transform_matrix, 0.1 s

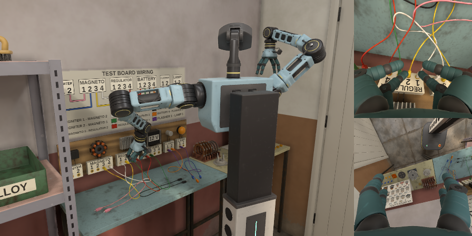R 265 -393 625, 0 0 -100, 0 100 0, 112, tips 19 -66 131, 19 66 131, -19 66 131, -19 -66 131. L 379 403 155, 30 16 -94, -49 87 -1, 29, tips 19 23 109, 19 -23 109, -19 -18 131, -19 19 131. Base. Camera -946 686 692, 90 -37 -22, -38 -93 -1
right matrix: -1.000 0.000 -0.002 0.265 0.000 1.000 0.002 -0.393 0.002 0.002 -1.000 0.625; gripper: 0.112; thumb: 0.019 -0.066 0.131; index: 0.019 0.066 0.131; middle: -0.019 0.066 0.131; ring: -0.019 -0.066 0.131
left matrix: -0.819 -0.492 0.296 0.379 -0.465 0.871 0.160 0.403 -0.337 -0.006 -0.942 0.155; gripper: 0.029; thumb: 0.019 0.023 0.109; index: 0.019 -0.023 0.109; middle: -0.019 -0.018 0.131; ring: -0.019 0.019 0.131
base: 0.000 0.000 0.000

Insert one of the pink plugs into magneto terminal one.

right matrix: -1.000 0.000 -0.002 0.266 0.000 1.000 0.001 -0.392 0.002 0.001 -1.000 0.625
left matrix: -0.647 -0.725 0.235 0.340 -0.685 0.688 0.240 0.445 -0.336 -0.006 -0.942 0.152; gripper: 0.030; index: 0.019 -0.024 0.109
